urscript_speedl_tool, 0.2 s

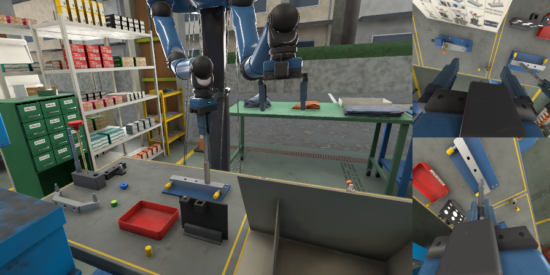R -16 232 784, 0 100 0, 67 0 74, 15. L 206 121 613, 1 99 -13, -92 6 39, 94. Base. Camera 1231, -1 31 95, 100 4 0

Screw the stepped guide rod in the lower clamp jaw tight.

speedl(in_tool([0.000, 0.000, 0.000, 0.00, 0.00, 0.00]), a=5) # right
rq_move(172) # right
speedl(in_tool([0.000, 0.000, 0.000, 0.00, 0.00, 0.00]), a=5) # left
rq_move(0) # left
set_base([0.000, 0.000, 0.00])
